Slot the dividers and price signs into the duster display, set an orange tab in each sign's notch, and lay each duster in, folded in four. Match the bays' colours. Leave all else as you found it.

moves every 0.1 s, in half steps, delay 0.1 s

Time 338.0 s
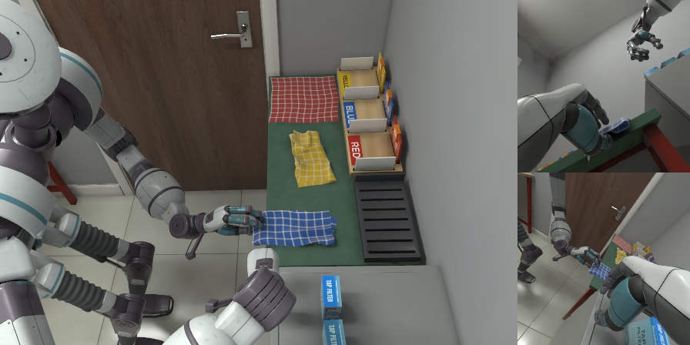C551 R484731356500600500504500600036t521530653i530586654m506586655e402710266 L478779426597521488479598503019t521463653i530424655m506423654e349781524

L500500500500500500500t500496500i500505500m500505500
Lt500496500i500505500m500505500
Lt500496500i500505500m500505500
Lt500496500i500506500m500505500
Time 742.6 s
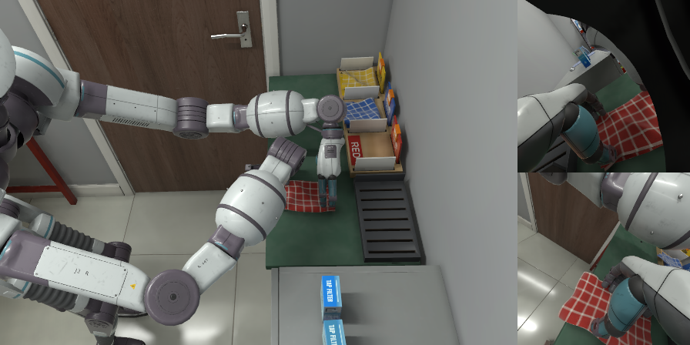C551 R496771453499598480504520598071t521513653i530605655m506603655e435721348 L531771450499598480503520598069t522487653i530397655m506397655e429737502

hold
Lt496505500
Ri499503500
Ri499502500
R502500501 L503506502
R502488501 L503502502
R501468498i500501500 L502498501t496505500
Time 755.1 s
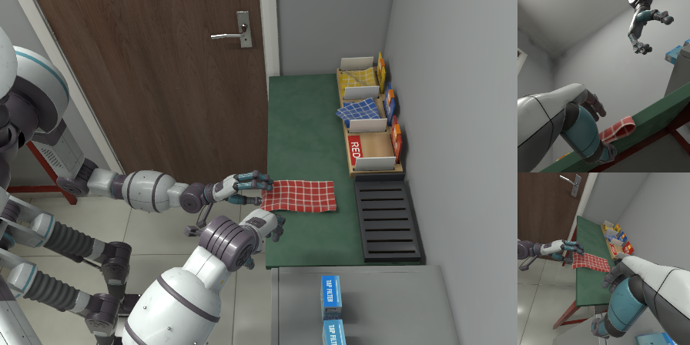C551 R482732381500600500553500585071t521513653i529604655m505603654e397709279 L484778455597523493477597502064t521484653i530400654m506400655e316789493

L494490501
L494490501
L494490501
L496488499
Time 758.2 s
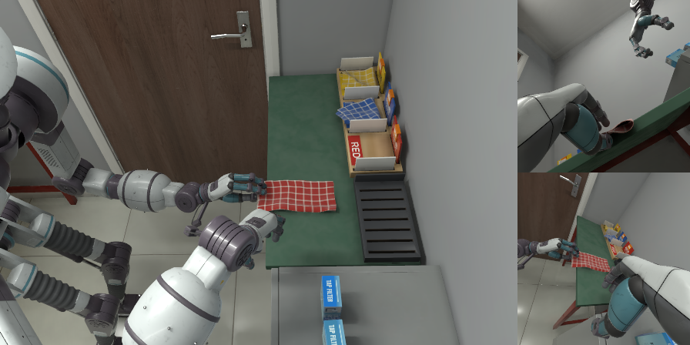C551 R482732381500600500553500585071t521513653i529604655m505603654e397709279 L480777455597523493477597502014t521464654i530429655m506428655e313789493

L497506500t500494499i500508499m500506499
L498506499t500495500i500507499m500506500
L500504500t500496500
L500506500t500496500m500505500
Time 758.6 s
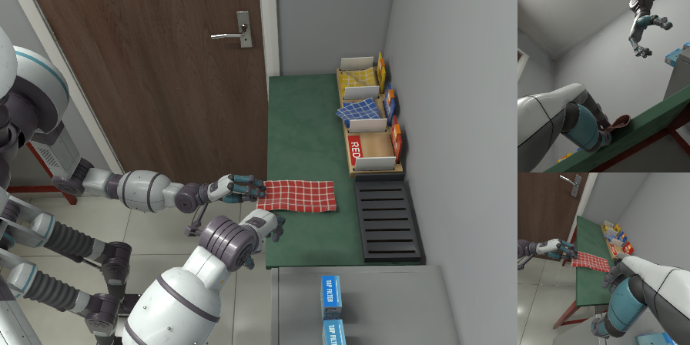C551 R482732381500600500553500585071t521513653i529604655m505603654e397709279 L480778456597523493477597502001t521458653i530437655m506435655e312789493

L498508499t500494499
Lt500493500
L499504502t500493498i500505498m500504498
Lt501484495i499512496m501507497
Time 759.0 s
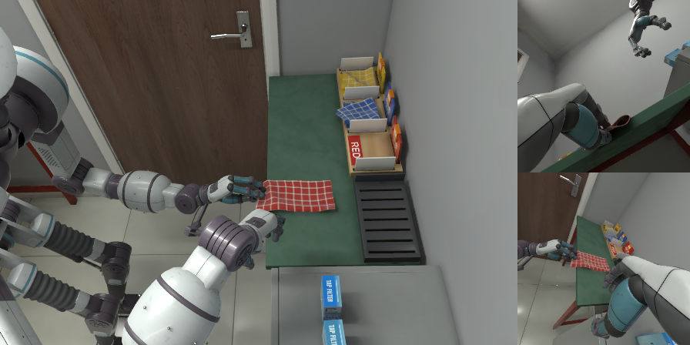C551 R482732381500600500553500585071t521513653i529604655m505603654e397709279 L479779456597523493477597502000t521457654i530436655m506437656e312789494

L500502500t502475491i499518493m501509495
Lt503474490i499519492m501509495
hold
hold
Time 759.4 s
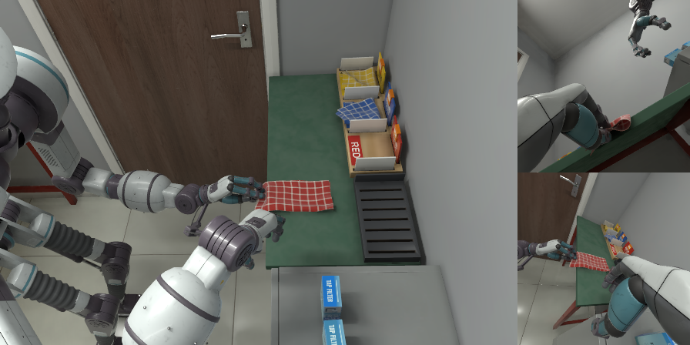C551 R482732381500600500553500585071t521513653i529604655m505603654e397709279 L479779456597523493477597502000t521456654i529438655m506441654e312789494

hold
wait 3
Le495504479
Le490504459
Le490504451
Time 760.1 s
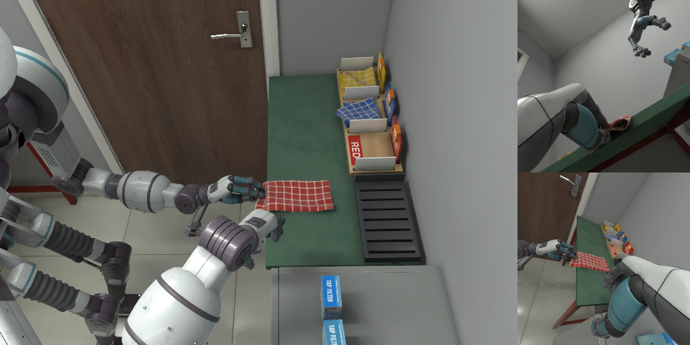C551 R482732381500600500553500585071t521513653i529604655m505603654e397709279 L479779456597523493477597502000t520456653i527437655m506441653e312789492

L502500501e491502454
Le492502455
Le493502458
Le493502458
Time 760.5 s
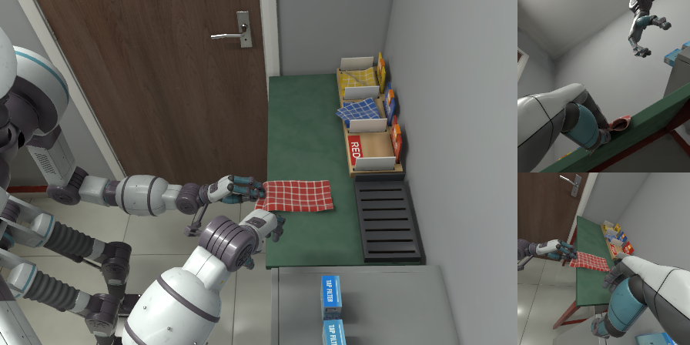C551 R482732381500600500553500585071t521513653i529604655m505603654e397709279 L479779455597523493477597502000t520456653i527437655m506441653e310789483

L500498500499498502500
L499490502
L496482502499500504500
L496470502500500507500
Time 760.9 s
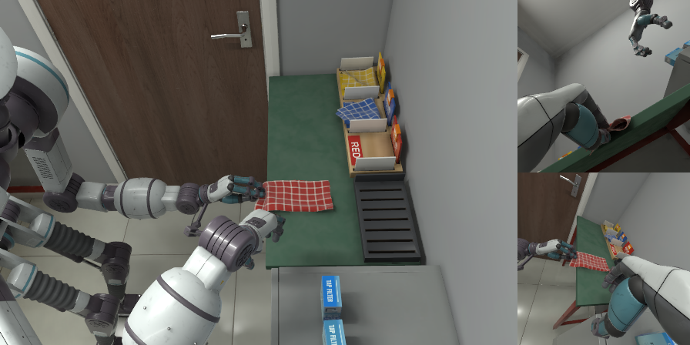C551 R482732381500600500553500585071t521513653i529604655m505603654e397709279 L479778456597523493477597502000t520456653i527437655m506441653e309790476

L494462501501500508500
L493454500501500508500
L492450501500500510500
L492448501500500510500
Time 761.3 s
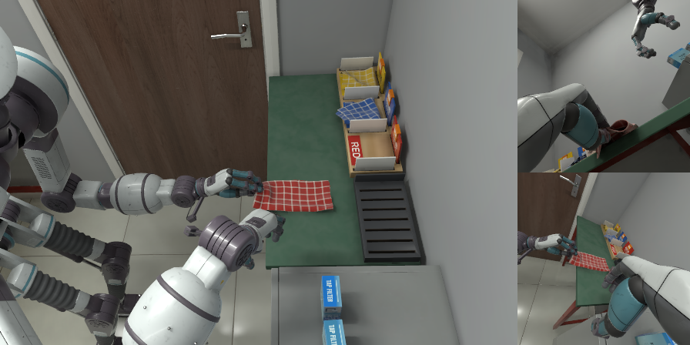C551 R482732381500600500553500585071t521513653i529604655m505603654e397709279 L478771456595529493471596502000t520456653i527437655m506441653e307789476

L492448501500500510500
L493448503500500510500
L493448503500500510500
L494450501500500510500e509502491
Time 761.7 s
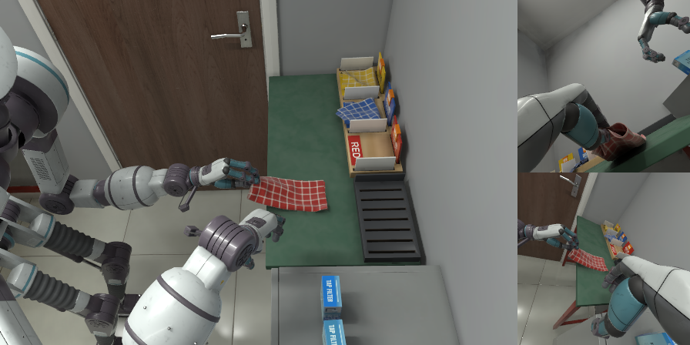C551 R482732381500600500553500585071t521513653i529604655m505603654e397709279 L476760456593537493463593503000t520456653i527437655m506441653e306789474

L494450501501498508500e513502495
L494448501501498508500e518504496
L496448502500500507500e521504495
L496448502500500507500
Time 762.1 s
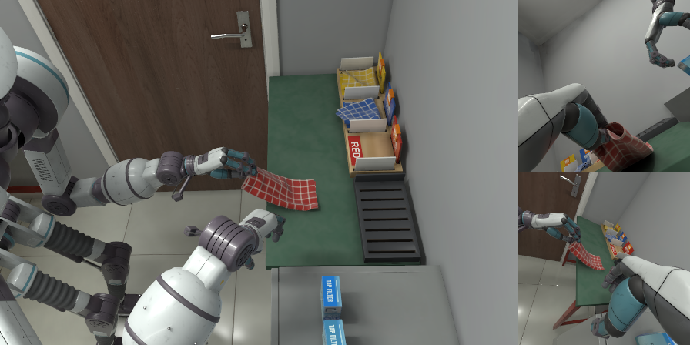C551 R482732381500600500553500585071t521513653i529604655m505603654e397710279 L475750456590543494457590503000t520456653i527437655m506441653e309790473

L496450502501500508500
L493450503500500510500e534506514
L493450503500500510500e538506529
L494448505501498508500e545504537
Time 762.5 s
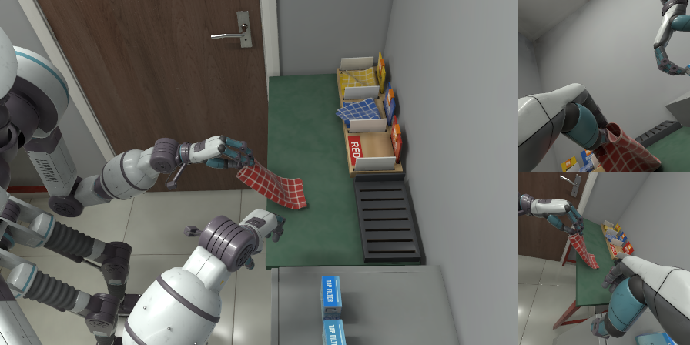C551 R482732381500600500553500585071t521513653i529604655m505603654e397710279 L474739456587549493451587503000t520456653i527437655m506441653e315791473

L494450508501498508500e548504544
L495456511499500509500e549502545
L495462514499498509500e547500534
L496468519501498508500e540500523
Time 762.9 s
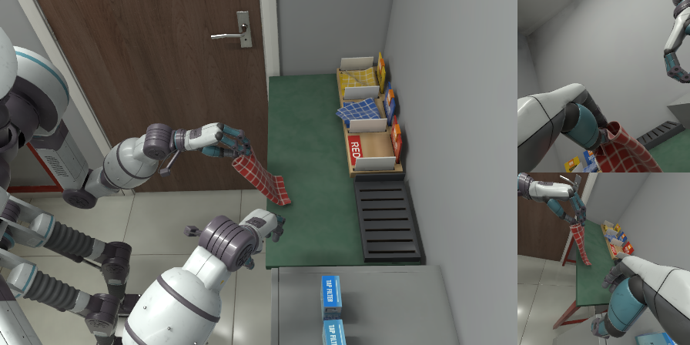C551 R482732381500600500553500585071t521513653i529604655m505603654e397710279 L473729458584555494445584503000t520456653i527437655m506441653e325792481

L497476525501498508500e534498522
L498486530500498507500e526498526
L500494534501498506500e516498529
L501502540501498506500
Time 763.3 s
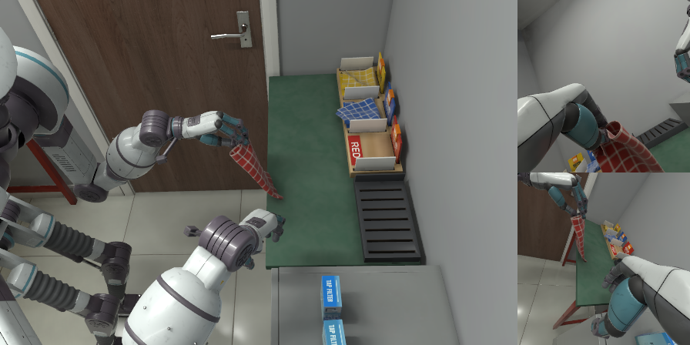C551 R482732381500600500553500585071t521513653i529604655m505603654e397709279 L472724463580559496441580502000t520456653i527437655m506441653e332791487

L499506543501498506500e499492546
L498512545499498504500e490490559
L497516542499498504500e485490553
L499520539501498506500
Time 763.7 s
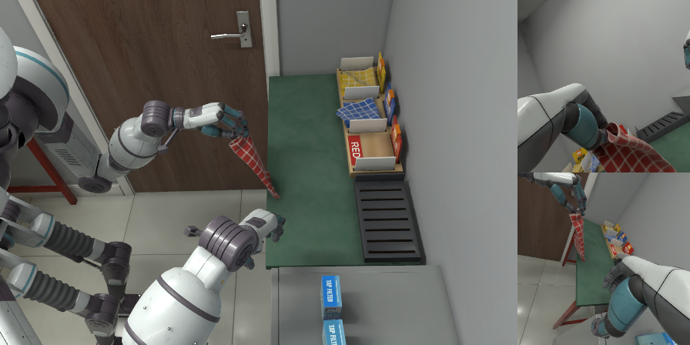C551 R482732381500600500553500585071t521513653i529604655m505603654e397709279 L472725472578562497438578502000t520456653i527437655m506441653e332790497

L501524537
L503530534500498503500
L502536531500498503500
L501538526500498503500
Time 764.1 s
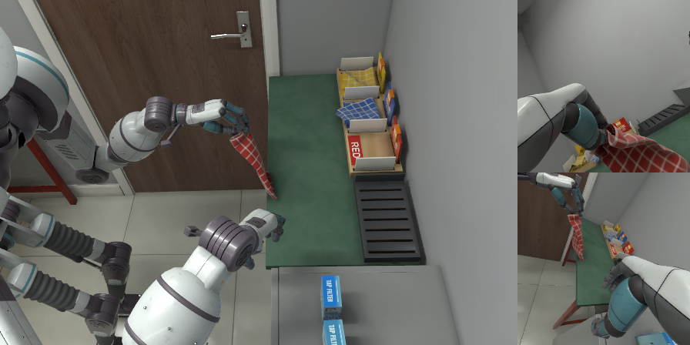C551 R482732381500600500553500585071t521513653i529604655m505603654e397709279 L472730481576565498435576501000t520456653i527438655m506441653e327788504

L501542523
L502542521
L502544521500498503500
L502544521
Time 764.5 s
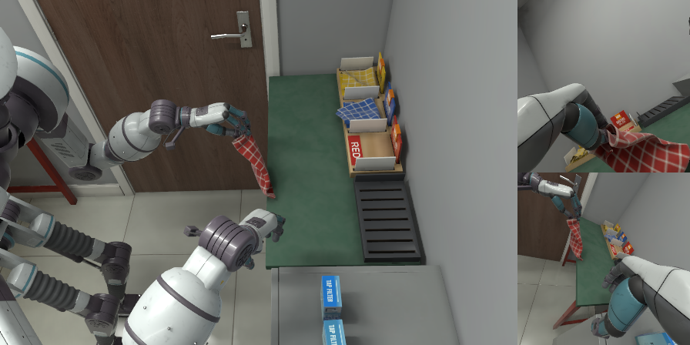C551 R482732381500600500553500585071t521513653i529604655m505603654e397709279 L472739486575566498434575501000t520456653i527438655m506441653e320787507

L502542521
L502538518
L501532516500498503500
L500524510
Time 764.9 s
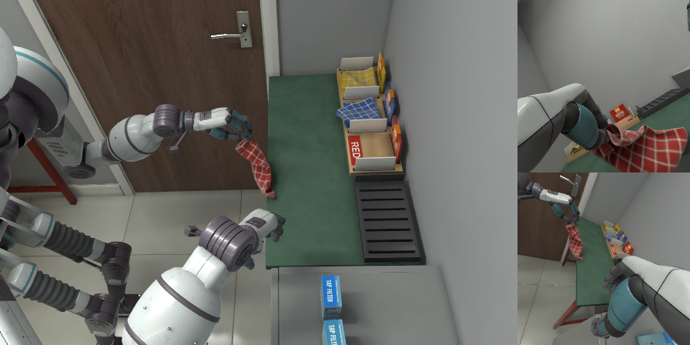C551 R482732381500600500553500585071t521513653i529604655m505603654e397709279 L472748490575566499434575500000t520456653i527438655m506441653e315786509

L501516506
L500508503
hold
hold
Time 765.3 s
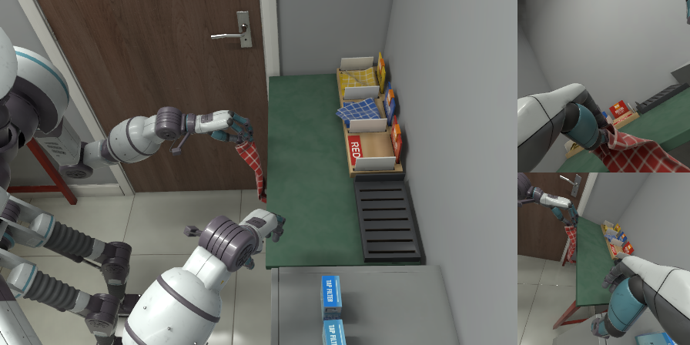C551 R482732381500600500553500585071t521513653i529604655m505603654e397709279 L472752492574567500433574500000t520456653i527438655m506441653e313785508

hold
hold
hold
hold
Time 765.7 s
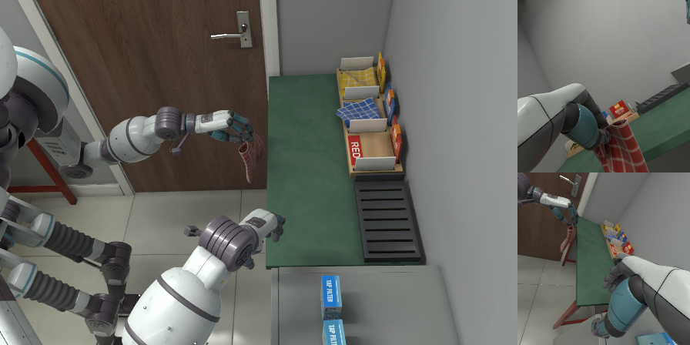C551 R482732381500600500553500585071t521513653i529604655m505603654e397709279 L472752492574567500433574500000t520456653i527438655m506441653e313785508

hold
hold
hold
hold
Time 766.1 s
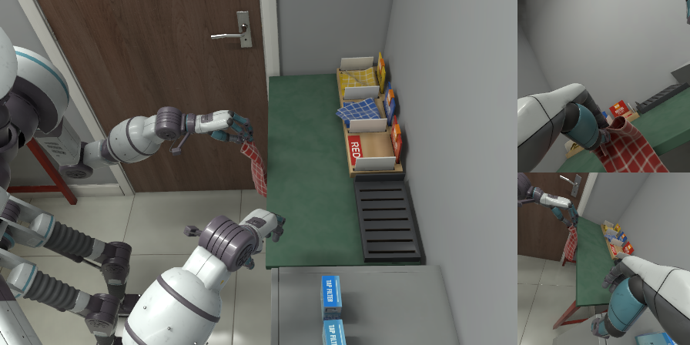C551 R482732381500600500553500585071t521513653i529604655m505603654e397709279 L472752492574567500433574500000t520456653i527438655m506441653e313785508

hold
hold
hold
hold
